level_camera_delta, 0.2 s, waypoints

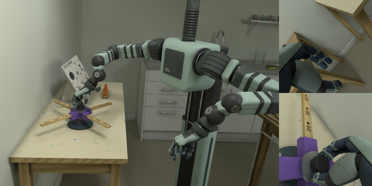R -284 515 1262, 0 100 -1, -99 0 -15, 27, tips 11 18 105, 20 59 106, 5 58 105, -9 36 47. L 190 503 810, 1 100 0, 100 -1 4, 34, tips 12 -16 104, 20 -63 106, 5 -63 105, -8 -34 56. Base. Camera 620, 2 31 95, 100 -7 0

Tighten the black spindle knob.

R500500498500484500501t500500500i500500500m500501500r500499501 L500500499500500500501t500500500r500500499
